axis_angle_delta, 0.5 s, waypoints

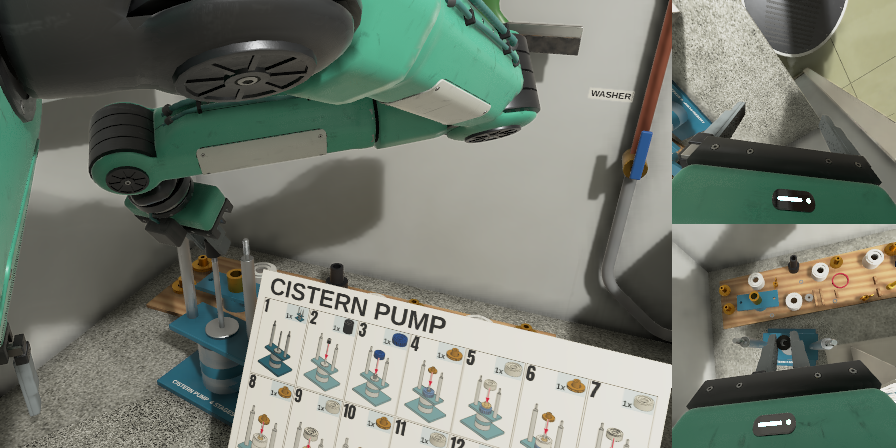R 465 -284 1035, 41 -41 -81, -70 -71 0, 19. L 346 3 942, 0 0 -100, 0 100 0, 110. Base. Camera -203 -198 1402, 83 -32 -46, -36 -93 0

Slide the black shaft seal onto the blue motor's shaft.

right position: 0.0 0.0 -5.6; rotation: 0.59 0.81 0.03 0.4; gripper: 0.0
left position: 0.0 0.0 0.0
base: 0.0 0.0 0.0
